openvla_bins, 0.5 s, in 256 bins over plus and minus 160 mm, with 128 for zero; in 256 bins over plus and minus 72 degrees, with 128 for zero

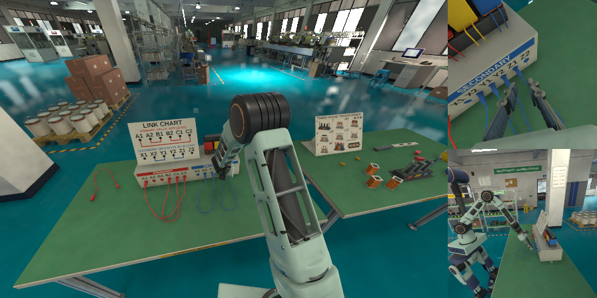R 14 149 874, 9 32 94, 98 13 -14, 28. Base. Camera 752, 0 -79 -61

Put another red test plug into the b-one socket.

117 142 104 121 171 166 52 128 128 128
